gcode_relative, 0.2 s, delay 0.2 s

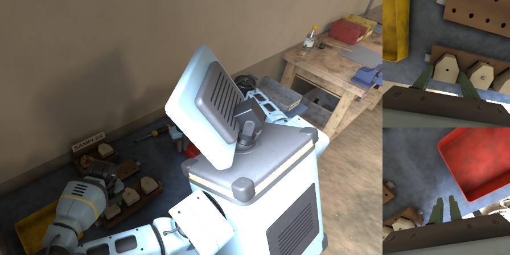R 422 -35 98, 0 0 -100, -30 -95 0, 15. L 380 341 65, 0 0 -100, 1 -100 0, 62. Base. Camera -166 515 973, 52 -52 -68, -66 -75 7

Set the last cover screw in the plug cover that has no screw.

T2 G91 G1 X18.6 Y-11.2 Z4.0 A0.0 B0.0 C15.9 S62.4
